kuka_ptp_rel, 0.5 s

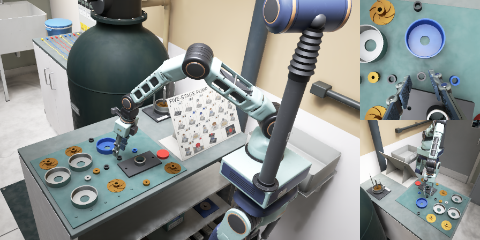R joints -53 50 -23 92 29 28 -9, 523 353 66, 22 10 -97, 42 -91 0, 42. Torso joints 446. Base. Camera -464 913 974, 62 -57 -55, -64 -77 8

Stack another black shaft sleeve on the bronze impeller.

PTP_REL {A1 1.45, A2 3.12, A3 2.03, A4 -0.67, A5 0.78, A6 -2.88, A7 -0.75}
